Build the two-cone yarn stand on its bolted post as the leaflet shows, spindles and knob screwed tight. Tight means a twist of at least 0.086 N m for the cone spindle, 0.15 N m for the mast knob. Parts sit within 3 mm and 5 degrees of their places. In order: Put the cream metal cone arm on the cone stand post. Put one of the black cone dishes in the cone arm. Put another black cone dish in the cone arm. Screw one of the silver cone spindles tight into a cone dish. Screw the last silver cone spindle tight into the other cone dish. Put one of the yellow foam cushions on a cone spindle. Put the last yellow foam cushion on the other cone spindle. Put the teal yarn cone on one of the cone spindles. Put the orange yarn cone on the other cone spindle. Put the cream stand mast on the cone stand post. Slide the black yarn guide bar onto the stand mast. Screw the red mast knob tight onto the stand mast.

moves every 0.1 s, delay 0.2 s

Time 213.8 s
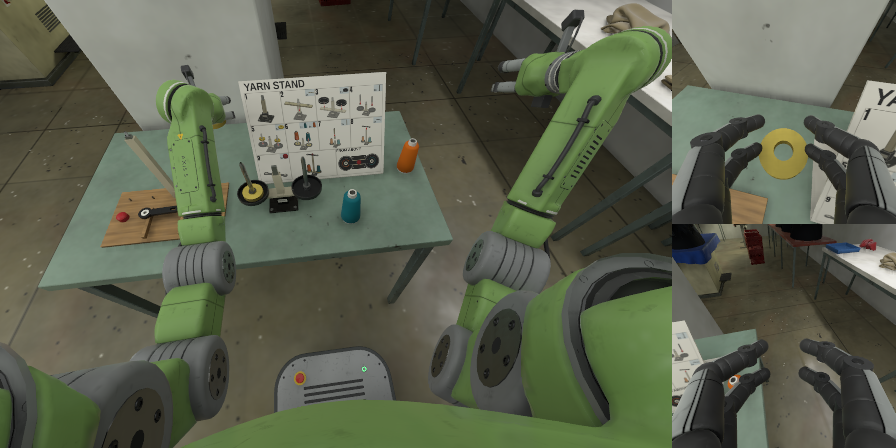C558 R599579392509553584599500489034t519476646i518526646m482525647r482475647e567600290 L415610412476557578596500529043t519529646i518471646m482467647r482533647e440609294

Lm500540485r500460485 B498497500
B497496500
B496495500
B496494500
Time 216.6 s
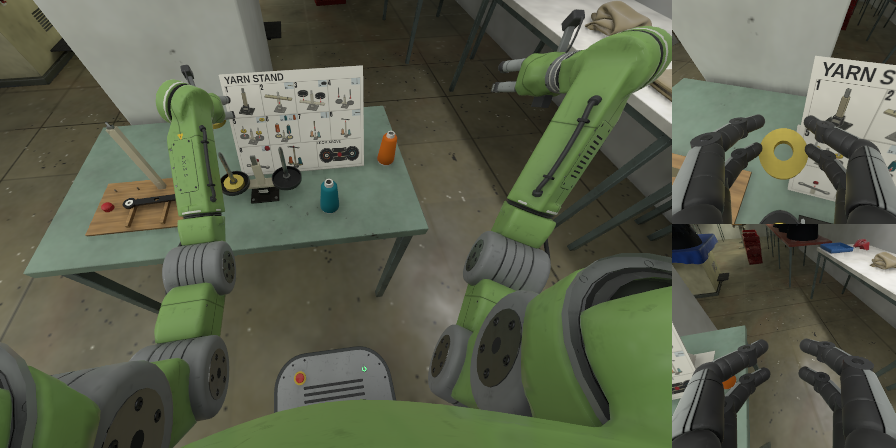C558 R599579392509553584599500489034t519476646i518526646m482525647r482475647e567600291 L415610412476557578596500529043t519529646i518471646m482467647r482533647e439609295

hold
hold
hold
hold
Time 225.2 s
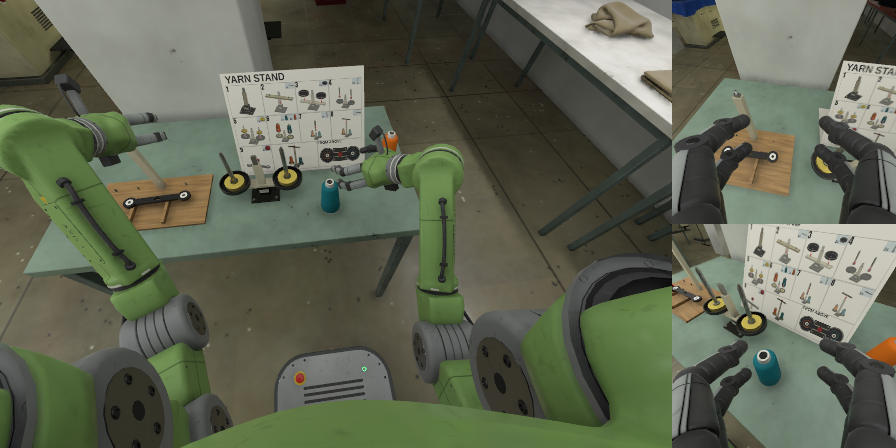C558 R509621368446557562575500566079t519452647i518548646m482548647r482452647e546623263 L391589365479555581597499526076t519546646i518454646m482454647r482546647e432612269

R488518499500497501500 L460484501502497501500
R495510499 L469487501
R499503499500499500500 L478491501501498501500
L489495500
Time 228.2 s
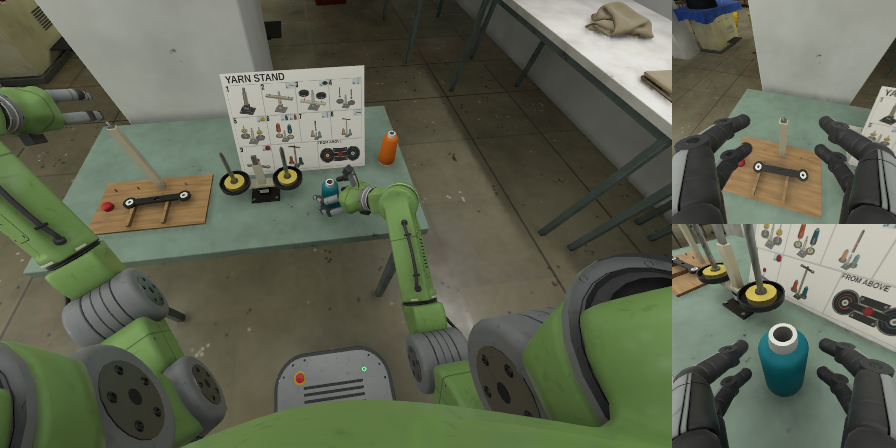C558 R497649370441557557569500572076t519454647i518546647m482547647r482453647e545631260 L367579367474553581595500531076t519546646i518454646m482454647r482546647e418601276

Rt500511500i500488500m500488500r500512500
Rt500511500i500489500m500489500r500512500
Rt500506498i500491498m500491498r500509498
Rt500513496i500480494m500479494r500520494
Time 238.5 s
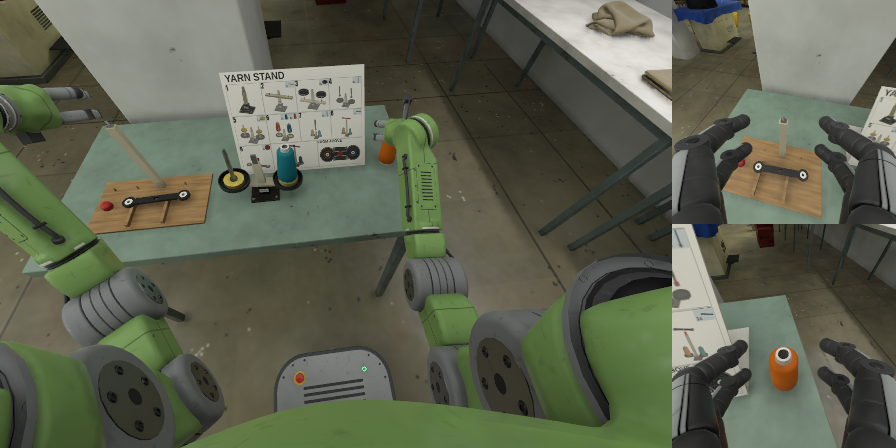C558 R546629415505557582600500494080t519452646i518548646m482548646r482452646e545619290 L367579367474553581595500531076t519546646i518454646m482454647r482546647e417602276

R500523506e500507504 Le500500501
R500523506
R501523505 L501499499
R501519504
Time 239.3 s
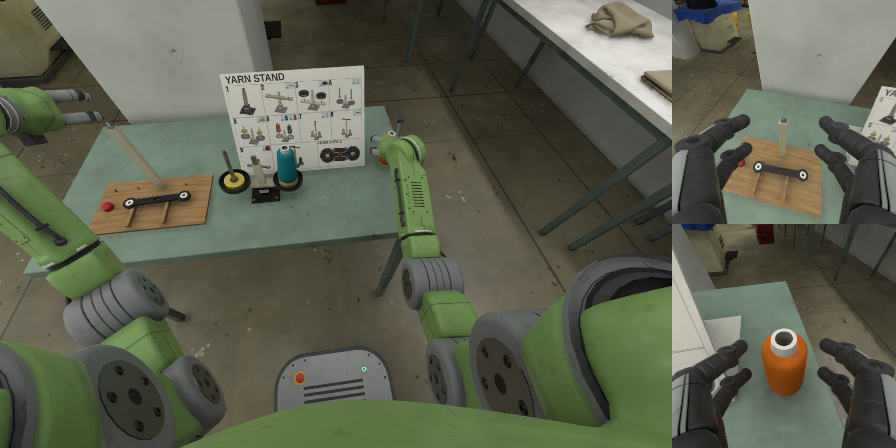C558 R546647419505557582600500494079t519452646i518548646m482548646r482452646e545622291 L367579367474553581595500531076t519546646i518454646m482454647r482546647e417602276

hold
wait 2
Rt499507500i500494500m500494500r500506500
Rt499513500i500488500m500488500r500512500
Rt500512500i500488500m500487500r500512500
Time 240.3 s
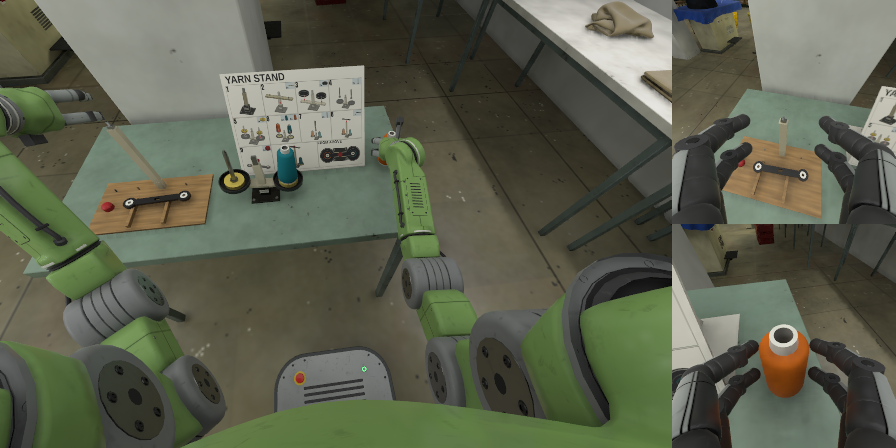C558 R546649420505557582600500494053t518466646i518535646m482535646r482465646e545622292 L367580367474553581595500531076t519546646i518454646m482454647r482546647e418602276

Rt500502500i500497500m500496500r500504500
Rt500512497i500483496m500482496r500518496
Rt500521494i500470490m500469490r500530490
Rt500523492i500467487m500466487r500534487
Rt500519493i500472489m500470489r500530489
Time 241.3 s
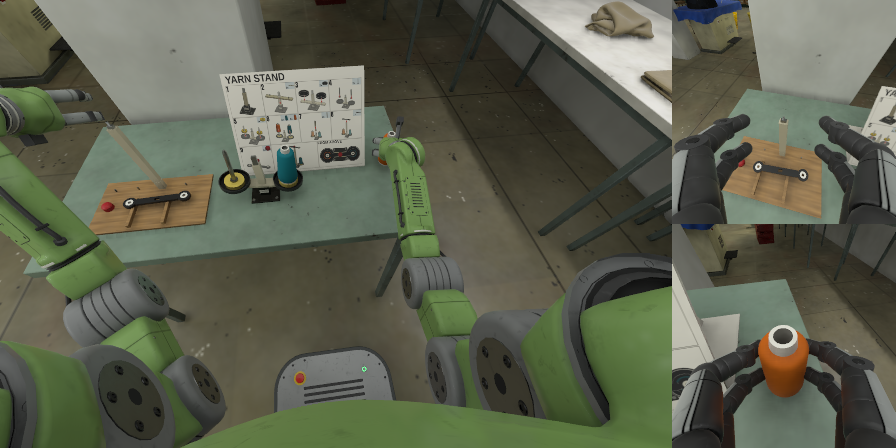C558 R546649420505557582600500494037t519473646i518527646m482529646r482471646e545622292 L367579367474553581595500531076t519546646i518454646m482454647r482546647e417602276

R494466497500497500500i500482494
R487458494501494500500
R478454491501491500500
R469455489501488500500
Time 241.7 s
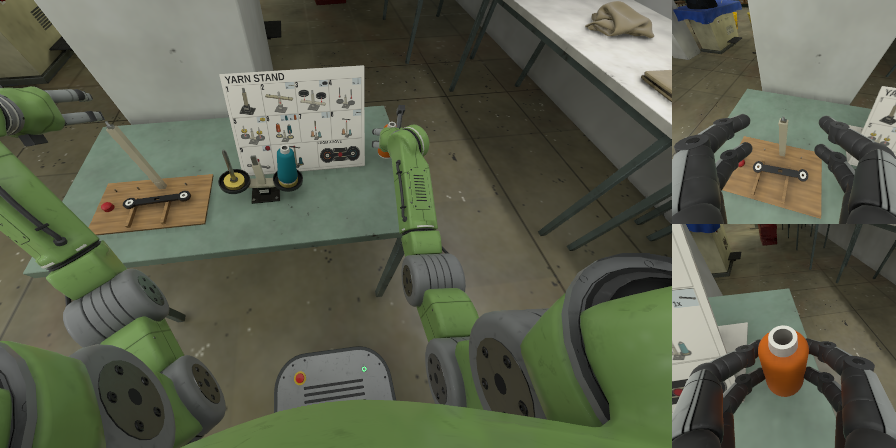C558 R544638419503557582600500497038t519473646i518527646m482529646r482471646e545619292 L367579367474553581595500531076t519546646i518454646m482454647r482546647e417602276

R464458487500485500500
R461462486500484501500
R459465486501483501500
R457469485501482501500
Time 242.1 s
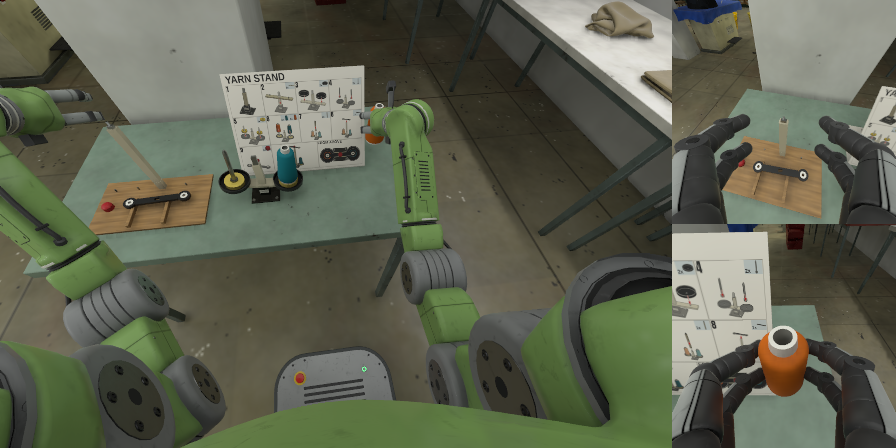C558 R527617414485556581598500518038t519473646i518527646m482529646r482471646e543613292 L367580367474553581595500531076t519546646i518454646m482454647r482546647e418602276

R456472485501482501500t500513496i500481494m500479494r500521493
R455474485500481501500
R455476484500481501500
R454479484501481501500
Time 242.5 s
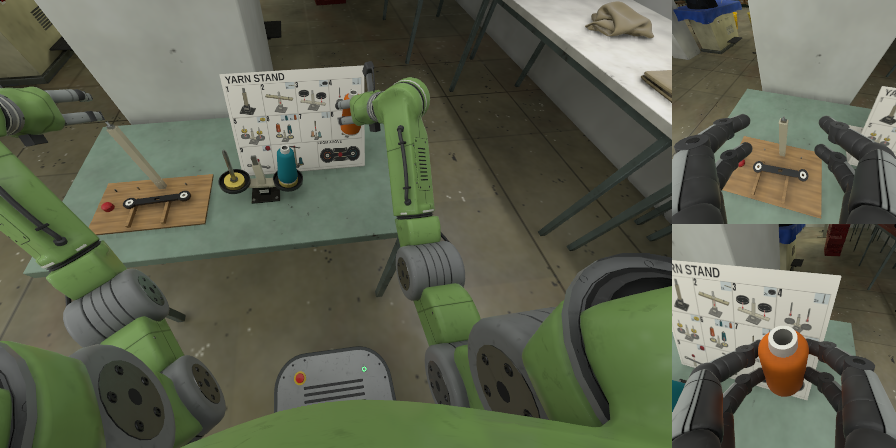C558 R510607409467555577592500540037t519473646i518527646m482529646r482471646e541610293 L367579367474553581595500531076t519546646i518454646m482454647r482546647e418602276

R453481484501480501500
R453483484500480501500
R452484484500480501500
R452486484500480501500
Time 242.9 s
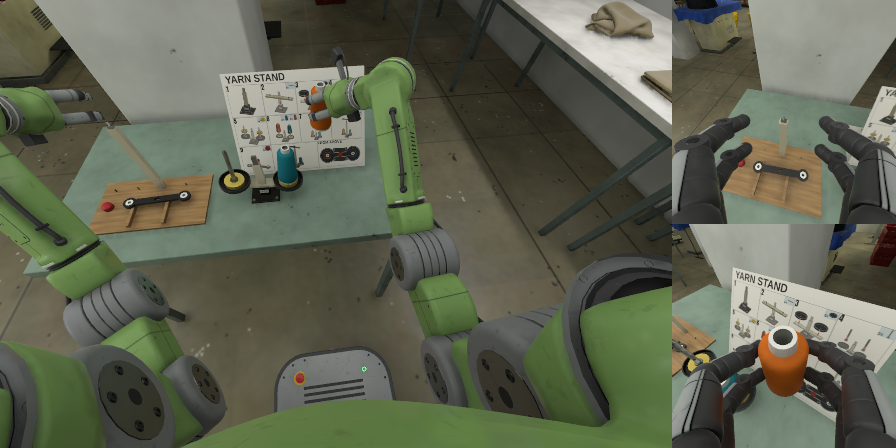C558 R489598402446554565577500564037t519473646i518527646m482529646r482471646e537605296 L367580367474553581595500531076t519546646i518454646m482454647r482546647e418602276

R452488484500480502500
R452490484500480502500
R452493484501480501500
R451495483501480501500
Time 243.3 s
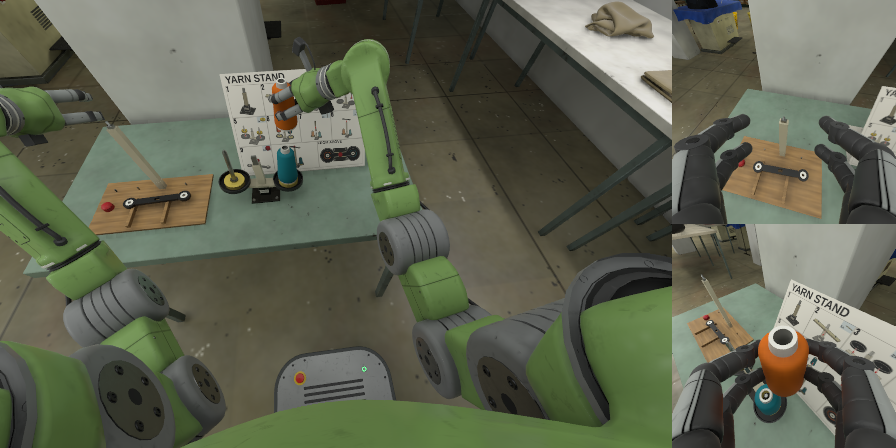C558 R468593395429553546555501583037t519473646i518527646m482529646r482471646e532598301 L367580367474553581595500531076t519546646i518454646m482454647r482546647e418602276

R451497483500480502500
R453500485500481502500
R457504486500483502500
R464507487500485501500
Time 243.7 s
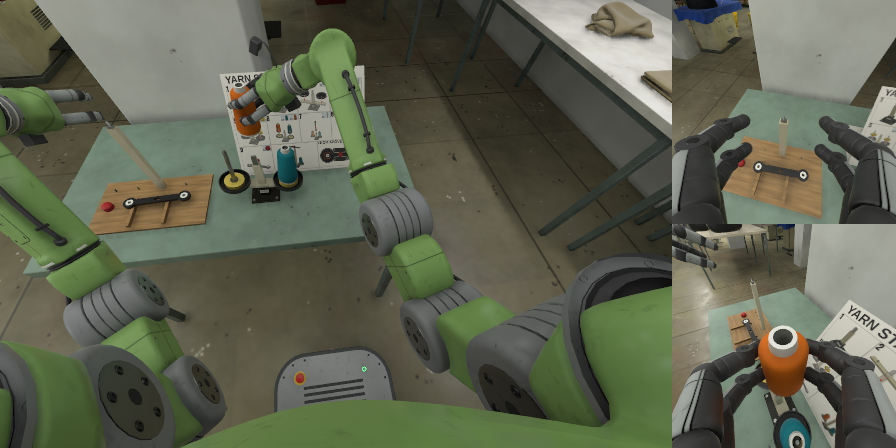C558 R446591388418552524528501596037t519473646i518527646m482529646r482471646e525591307 L367580367474553581595500531076t519546646i518454646m482454647r482546647e418602276

R472510490500488501500
R481512493500492501500
R492513496
R499510498
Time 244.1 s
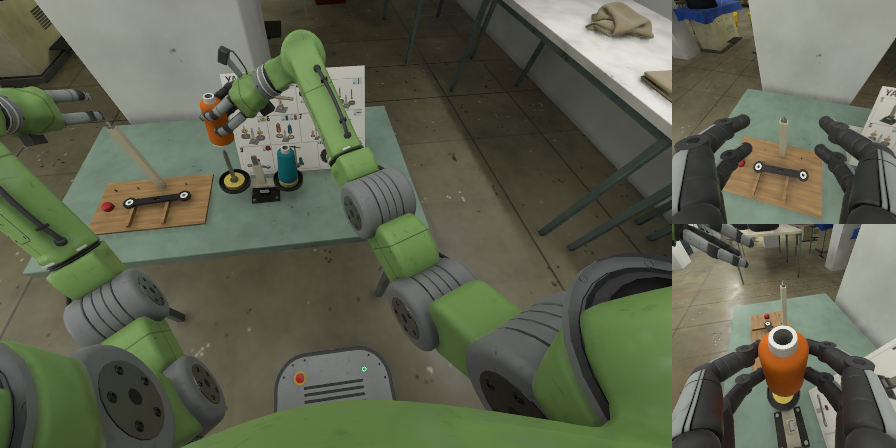C558 R430596384414551505507501600037t519473646i518527646m482529646r482471646e516585313 L367580367474553581595500531076t519546646i518454646m482454647r482546647e418602276

hold
hold
hold
R502498498500500499500
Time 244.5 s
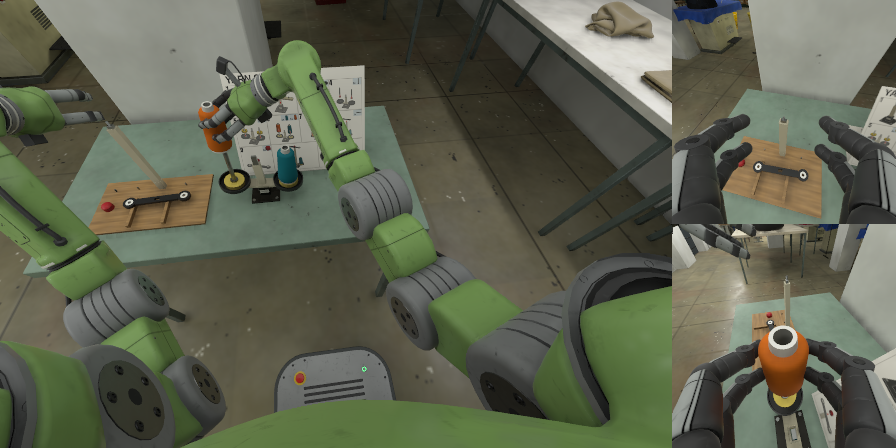C558 R429599383414551505507501600037t519473646i518527646m482529646r482471646e516587313 L367579367474553581595500531076t519546646i518454646m482454647r482546647e418602276

R503498498500499498500
R502500498
R501504498
R501506499
R501508499500500500500
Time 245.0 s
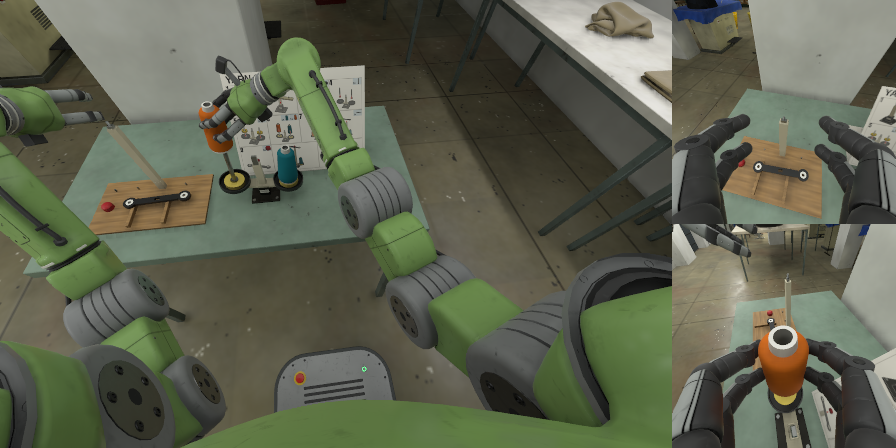C558 R429599383415552504506501600037t519473646i518527646m482529646r482471646e516586313 L367580367474553581595500531076t519546646i518454646m482454647r482546647e418602276

R501513499
R500518498
R499523498
R499525498
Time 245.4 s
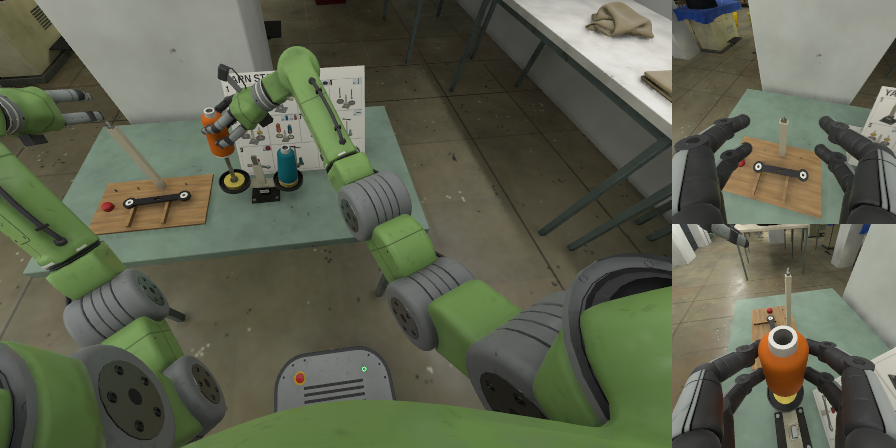C558 R429604383415553504506501600037t519473646i518527646m482529646r482471646e516589313 L367580367474553581595500531076t519546646i518454646m482454647r482546647e418602276

R499525499
R500526499
R500524499
R500522498
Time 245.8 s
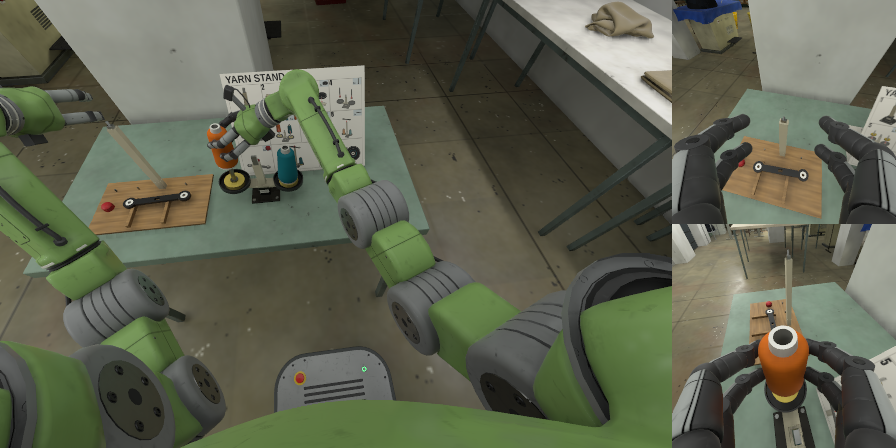C558 R428614383415553504506502600037t519473646i518527646m482529646r482471646e516593312 L367580367474553581595500531076t519546646i518454646m482454647r482546647e418602276

R500518498
R500516499
R500511499
R500508498
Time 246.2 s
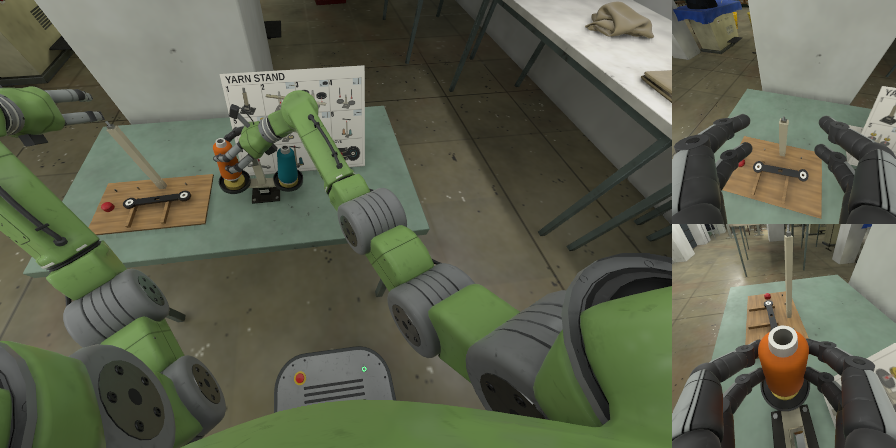C558 R427625383415553504506501600037t519473646i518527646m482529646r482471646e516598311 L367580367474553581595500531076t519546646i518454646m482454647r482546647e418602276

R501505498
R501503499
R501501499
R501500499
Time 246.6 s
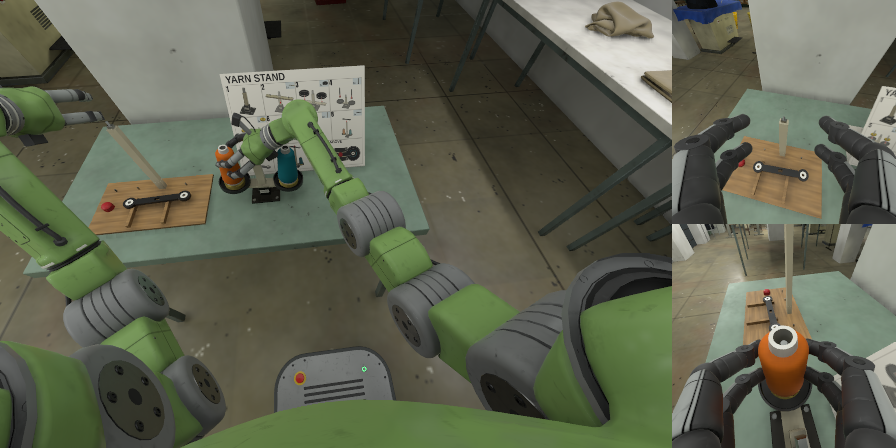C558 R427629383415553504506501600037t519473646i518527646m482529646r482471646e516599311 L367580367474553581595500531076t519546646i518454646m482454647r482546647e418602276

R500501499500500498500
R498501498500500497500
R497501498501500496500
R497502498501500495500
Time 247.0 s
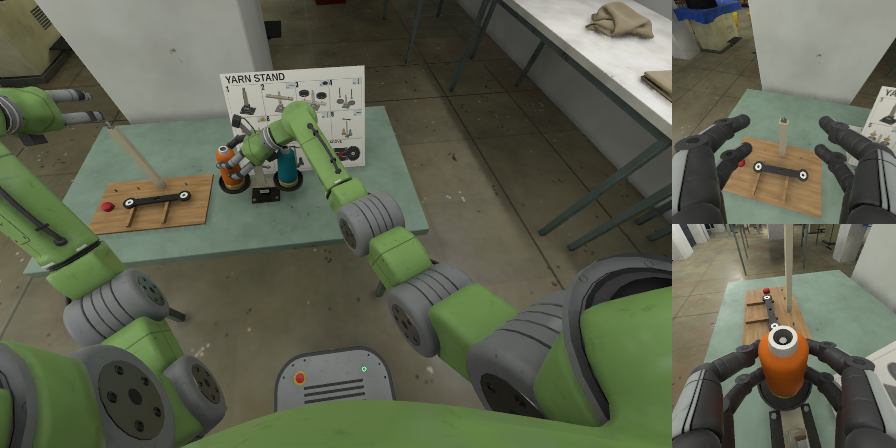C558 R427630383416554504506502600037t519473646i518527646m482529646r482471646e515598311 L367580367474553581595500531076t519546646i518454646m482454647r482546647e418602276

R498501498
R500500499500500498500
R501499499
hold
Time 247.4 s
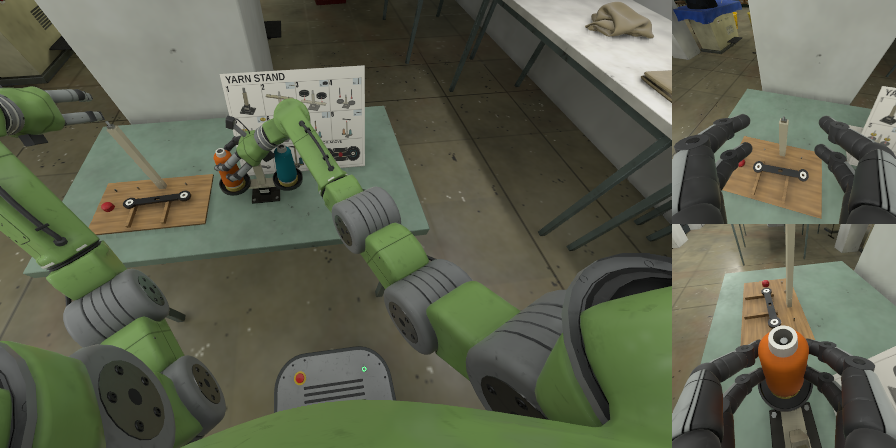C558 R425631382419558504506501600037t519473646i518527646m482529646r482471646e513596312 L367580367474553581595500531076t519546646i518454646m482454647r482546647e418602276

hold
hold
Rt500510498i501486496m501484496r501516496 L500506498501501500500t500497500i500503500m500503500r500497500
Rt500503499i500495499m500494499r500506499 L500515498503502501500t500491500i500509500m500508500r500492500
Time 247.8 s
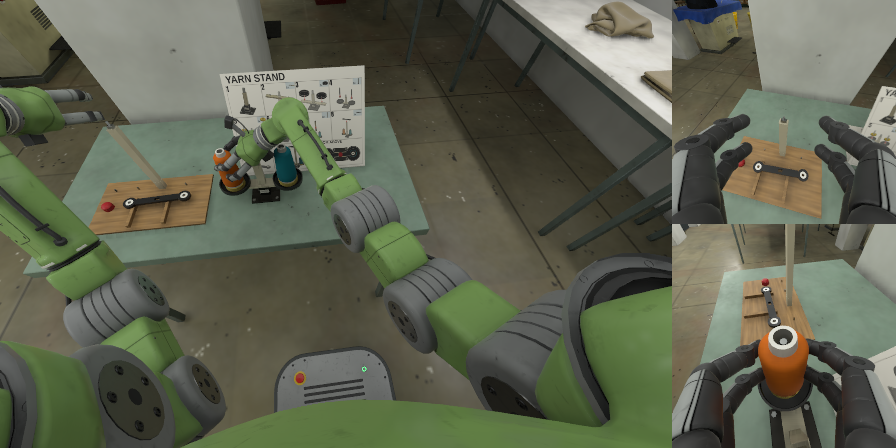C558 R425632382420559504506501600037t519473646i518527646m482529646r482471646e513596312 L367580367474553581595500531076t519546646i518454646m482454647r482546647e418602276

Rt500499500i500501500m500501500r500499500 L499526498505503502500t500488500i500512500m500512500r500488500
R501499499t500499500i500501500m500501500r500499500 L497535499506504502500t500488500i500512500m500512500r500488500
Rt500499500i500502500m500502500r500499500 L496543499507505502500t500497500i500504500m500504500r500496500
Rt500498500i500502500m500502500r500498500e500504500 L496550499508506502500t500490498i500516497m500516497r500484497
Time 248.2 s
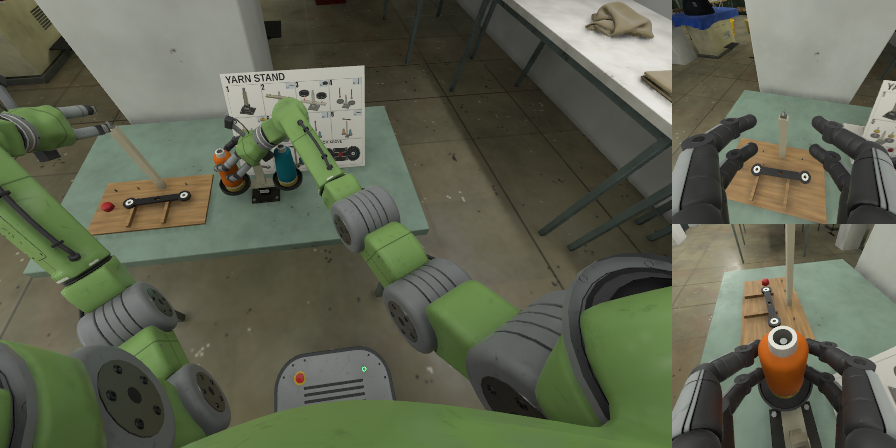C558 R425632383420559504506501600041t519472646i518528646m482531647r482469647e513596312 L366588367476549584596500528057t519536646i518463646m482463647r482537647e419608272

Rt500494500i500506500m500505500r500495500 L495553500509506502500t500497500i500503500m500503500r500497500
R503498499t500489500i500511500m500510500r500489500 L495553502510506502500t500492499i500511498m500512498r500488498
R509494498t500488500i500513500m500511500r500489500 L495551504510505502500t500502501i500496501m500496501r500504501
R518489498 L495548507509505502500i500496501
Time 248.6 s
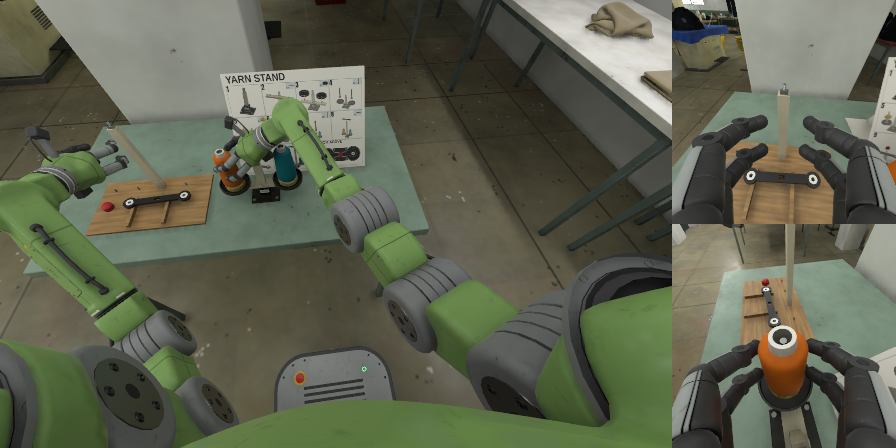C558 R425632383420559504506501600049t519467646i518532646m482534647r482466647e513596312 L364610368482538591598500519039t519528646i518473646m482473646r482527646e423621264

R529482498t500496500 L496539510507504502500
R538475498500501500500 L497531513505503501500
R545470502500504500500 L498519515503502501500
R547466507500507500500 L499510514
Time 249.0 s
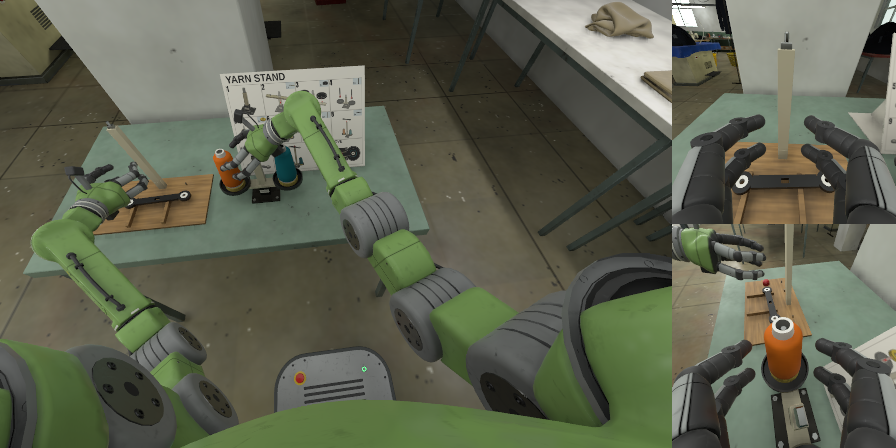C558 R434626382420559505506500600070t519457646i518543646m482543647r482457647e517598310 L362629372488526596599500512043t519530646i518471646m482471646r482529646e425630261

R548466510500509500500 L500503508
R549467511500511501500 L500500502
R549468512499513501500
R549470512500513500500
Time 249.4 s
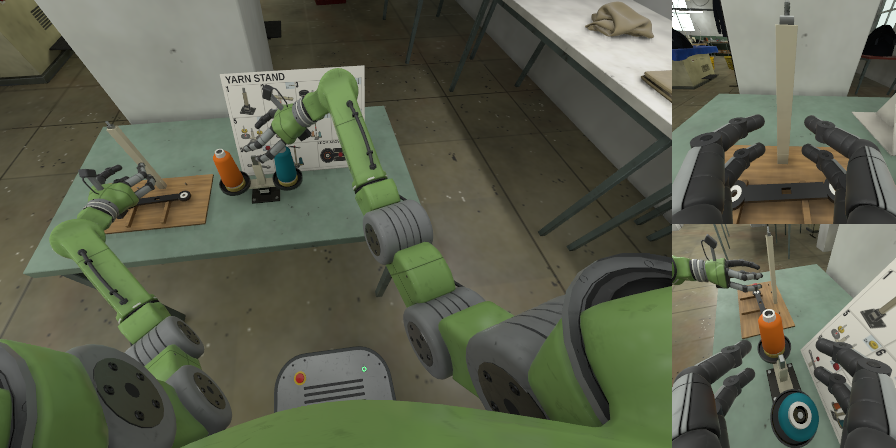C558 R457610386421559517521500598071t519457646i518544646m482544647r482456647e529598306 L361633377489525596599500511044t519530646i518470646m482470646r482530646e423630264

R550471511500514500500
R551473510500515501500
R551474509500515501500
R551476508500515500500
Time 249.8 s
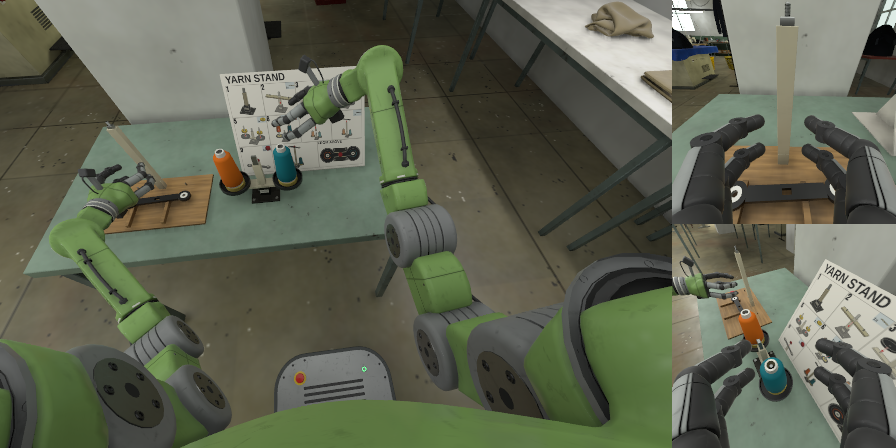C558 R475599391425558531538500592071t519457646i518544646m482544647r482456647e535597304 L361633377489525596599500511044t519530646i518470646m482470646r482530646e423630264

R552477508500515500500
R553479507501515500500
R553481506501516500500
R553482505501516501500
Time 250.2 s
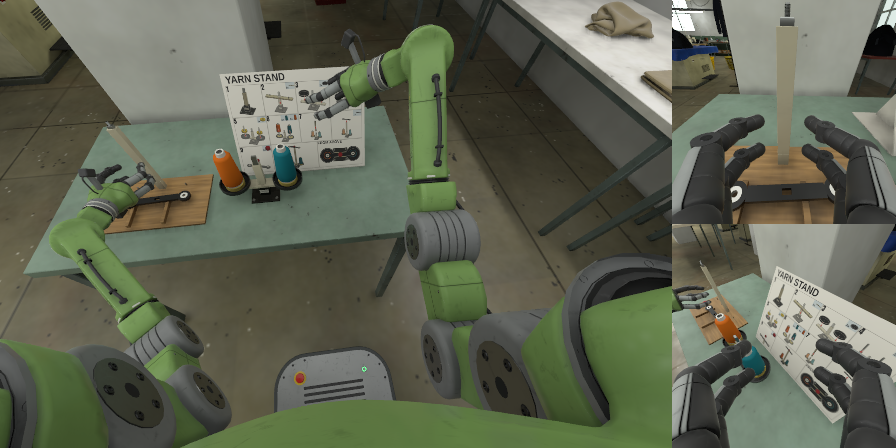C558 R498589395433557548558500581071t519457646i518544646m482544647r482456647e543595301 L361633377489525596599500511044t519530646i518470646m482470646r482530646e423630264

R553483504500516501500 L501499499
R553484503500516500500
R554486502501517500500
R554488501501517500500
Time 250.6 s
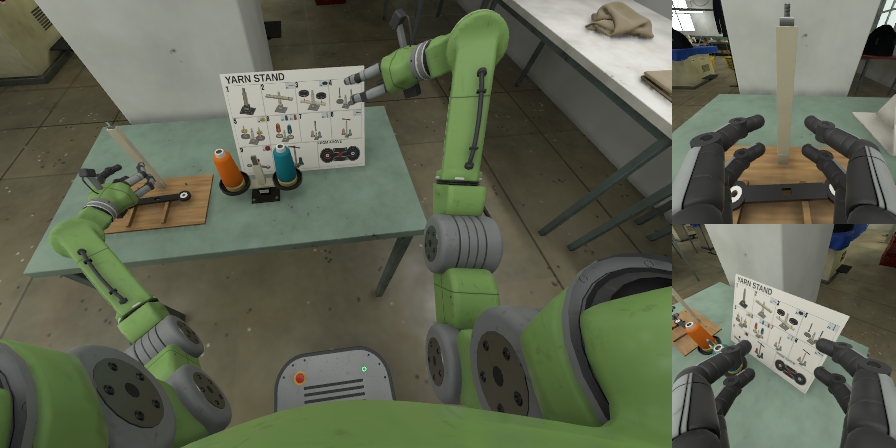C558 R521582398446556563576501565071t519457646i518544646m482544647r482456647e550594298 L361633377489525596599500511044t519530646i518470646m482470646r482530646e422630264

R554491500501517500500
R554491499501517500500
R554493498501517500500
R555495497501517500500
